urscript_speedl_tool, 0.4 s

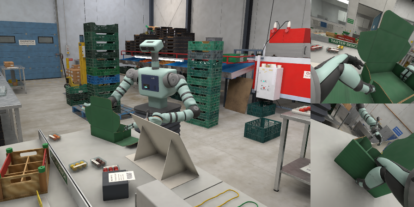R -417 638 1740, 16 98 -13, 74 -21 -63, 6, tips 12 31 103, 18 49 105, 4 50 104. L -174 553 1564, -71 48 52, 61 6 79, 60, tips 13 -3 105, 18 -75 105, 3 -75 105. Base. Camera 655, 0 24 97, 100 -1 0

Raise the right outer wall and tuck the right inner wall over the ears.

speedl(in_tool([0.015, -0.053, -0.014, 0.00, 0.00, 0.00]), a=5) # right
rq_move(255) # right
set_thumb([0.000, 0.000, 0.000]) # right
set_index([0.000, 0.000, 0.000]) # right
set_middle([0.000, 0.000, 0.000]) # right
speedl(in_tool([-0.043, 0.037, -0.090, -0.14, -0.66, -0.03]), a=5) # left
rq_move(66) # left
set_thumb([0.000, 0.000, 0.000]) # left
set_index([0.000, 0.000, 0.000]) # left
set_middle([0.000, 0.000, 0.000]) # left
set_base([0.000, 0.000, 0.000])
